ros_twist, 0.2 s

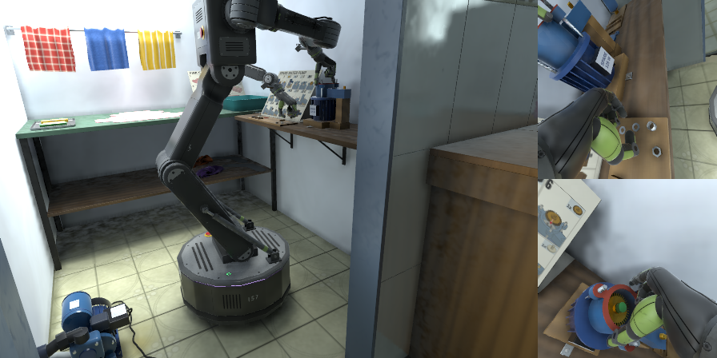R 535 106 966, 2 -8 -100, 99 14 1, 66, tips 15 -9 124, 15 102 125, 6 44 74, -9 40 65, -22 39 59. L 390 225 790, 0 1 -100, -62 78 1, 13, tips 17 -27 107, 17 -67 108, 6 -43 75, -10 -40 67, -22 -39 60. Base. Camera -329 -1296 1027, 35 88 -32, 93 -38 -3

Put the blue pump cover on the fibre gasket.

right_twist: {linear: {x: -0.001, y: -0.007, z: 0.108}, angular: {x: 0.00, y: 0.00, z: 0.00}}
right_gripper: {position: 0.067}
right_thumb: {thumb_x: 0.000, thumb_y: 0.000, thumb_z: 0.000}
right_index: {index_x: 0.000, index_y: 0.000, index_z: 0.000}
right_middle: {middle_x: 0.000, middle_y: 0.000, middle_z: 0.000}
right_ring: {ring_x: 0.000, ring_y: 0.001, ring_z: 0.005}
right_little: {little_x: 0.000, little_y: 0.000, little_z: 0.000}
left_twist: {linear: {x: 0.000, y: 0.000, z: 0.000}, angular: {x: 0.00, y: 0.00, z: 0.00}}
left_gripper: {position: 0.013}
left_thumb: {thumb_x: 0.000, thumb_y: 0.000, thumb_z: 0.000}
left_index: {index_x: 0.000, index_y: 0.000, index_z: 0.000}
left_middle: {middle_x: 0.000, middle_y: 0.000, middle_z: 0.000}
left_ring: {ring_x: 0.000, ring_y: 0.000, ring_z: 0.000}
left_little: {little_x: 0.000, little_y: 0.000, little_z: 0.000}
cmd_vel: {linear: {x: 0.000, y: 0.000}, angular: {z: 0.00}}
